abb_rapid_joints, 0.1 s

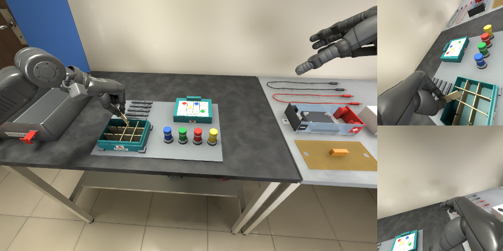R joints 114 68 -60 127 -111 82 -72, 498 -226 312, 50 55 -67, 81 -58 13, 96, tips 15 -12 123, 21 106 124, 4 106 125, -13 107 122, -28 104 102. L joints 87 53 -60 95 84 -68 -3, 590 223 87, 5 -4 -100, -75 66 -6, 0, tips 15 -39 124, 17 -52 126, 6 -45 63, -10 -42 56, -22 -41 51. Torso joints 158. Camera 183 0 437, 70 0 -71, 0 -100 0
T_ROB_R: MoveAbsJ [114.0,67.8,-59.6,127.3,-111.0,82.5,-72.5], vmax, fine, tool0;
T_ROB_R: g_MoveTo 96.0;
T_ROB_R: Set_thumb [14.9,-12.0,123.1];
T_ROB_R: Set_index [21.1,105.6,124.2];
T_ROB_R: Set_middle [3.9,106.3,125.3];
T_ROB_R: Set_ring [-12.6,106.7,121.6];
T_ROB_R: Set_little [-28.2,104.4,102.2];
T_ROB_L: MoveAbsJ [87.2,53.1,-60.4,95.3,84.1,-68.1,-2.6], vmax, fine, tool0;
T_ROB_L: g_MoveTo 0.0;
T_ROB_L: Set_thumb [15.2,-39.5,124.3];
T_ROB_L: Set_index [16.6,-51.5,125.6];
T_ROB_L: Set_middle [6.2,-44.7,63.3];
T_ROB_L: Set_ring [-10.3,-41.8,56.2];
T_ROB_L: Set_little [-21.8,-41.0,51.1];
Set_torso [157.9];

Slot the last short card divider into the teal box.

T_ROB_R: MoveAbsJ [114.2,67.7,-59.6,127.3,-110.9,82.6,-72.5], vmax, fine, tool0;
T_ROB_L: MoveAbsJ [85.8,54.5,-58.1,91.8,97.8,-70.5,-26.0], vmax, fine, tool0;
T_ROB_L: Set_thumb [17.0,-49.8,120.7];
T_ROB_L: Set_index [17.5,-42.8,122.5];
T_ROB_L: Set_middle [6.2,-44.7,63.2];
T_ROB_L: Set_ring [-10.6,-42.1,56.0];
T_ROB_L: Set_little [-21.3,-41.0,50.9];
